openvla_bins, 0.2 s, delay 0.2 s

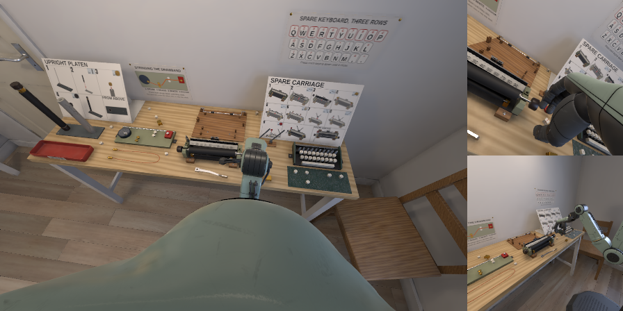R 67 15 757, 0 46 89, 22 -87 44, 35, tips 20 29 149, 30 84 150, 8 84 150, -13 48 80. Base. Camera 758, 0 -54 -84

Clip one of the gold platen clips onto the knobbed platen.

158 144 133 123 131 133 79 128 128 128 128 128 128 128 128 128 128 128 128 128 128 128
